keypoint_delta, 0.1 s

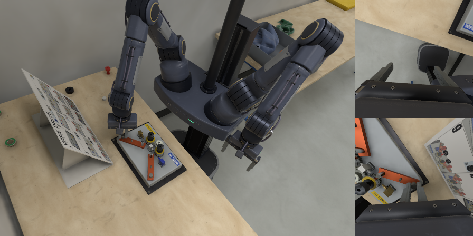R -108 871 599, 0 100 0, -99 0 -12, 15. L 354 796 479, 0 100 0, -76 0 65, 110. Base. Camera 1791, 11 77 63, 99 -15 0

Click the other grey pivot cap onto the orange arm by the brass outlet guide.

R500506500484499498514499502 B500500500
